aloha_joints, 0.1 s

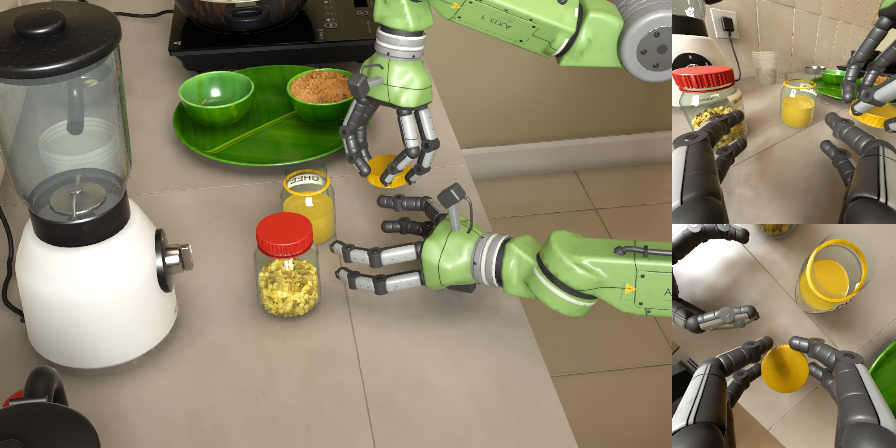R joints 7 16 66 31 61 -132 88, 633 -211 68, 17 19 -97, 74 -67 0, 16, tips 18 -19 144, 18 13 143, -18 35 147, -18 -33 147. L joints -21 -16 73 29 79 -20 19, 667 -99 46, 79 -60 -16, -61 -80 0, 90, tips 18 53 146, 18 -53 147, -18 -53 147, -18 53 146. Torso joints 626. Camera 788 890 786, -7 -81 -58, -99 11 -3
[-0.359, -0.281, 1.265, 0.508, 1.375, -0.347, 0.332, 0.71, 0.018, 0.053, 0.146, 0.018, -0.053, 0.147, -0.018, -0.053, 0.147, -0.018, 0.053, 0.146, 0.118, 0.279, 1.156, 0.549, 1.060, -2.304, 1.533, 0.13, 0.018, -0.019, 0.144, 0.018, 0.013, 0.143, -0.018, 0.035, 0.147, -0.018, -0.033, 0.147, 0.626]

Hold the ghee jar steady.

[-0.404, -0.123, 1.159, 0.447, 1.368, -0.319, 0.323, 0.72, 0.018, 0.053, 0.146, 0.018, -0.054, 0.147, -0.018, -0.053, 0.147, -0.018, 0.054, 0.146, 0.144, 0.524, 1.021, 0.424, 1.110, -2.341, 1.396, 0.29, 0.018, -0.026, 0.147, 0.018, 0.026, 0.146, -0.018, 0.021, 0.146, -0.018, -0.022, 0.146, 0.626]
